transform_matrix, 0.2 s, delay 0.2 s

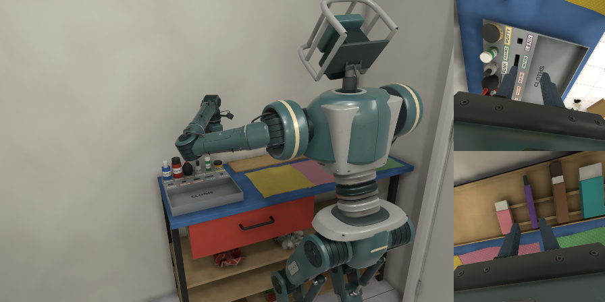R 585 -302 66, 30 -1 -95, -1 -100 0, 33. L 485 305 186, 0 0 -100, -100 1 0, 41. Base. Camera -745 644 685, 88 -28 -37, -33 -94 -6
right matrix: 0.953 -0.009 0.304 0.585 -0.007 -1.000 -0.006 -0.302 0.304 0.003 -0.953 0.066; gripper: 0.033
left matrix: -0.007 -1.000 -0.002 0.485 -1.000 0.007 -0.001 0.305 0.001 0.002 -1.000 0.186; gripper: 0.041
base: 0.000 0.000 0.000

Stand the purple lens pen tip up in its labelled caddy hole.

right matrix: 0.942 -0.008 0.336 0.598 -0.007 -1.000 -0.005 -0.310 0.336 0.003 -0.942 0.027
left matrix: -0.007 -1.000 -0.003 0.485 -1.000 0.007 -0.001 0.306 0.001 0.003 -1.000 0.186
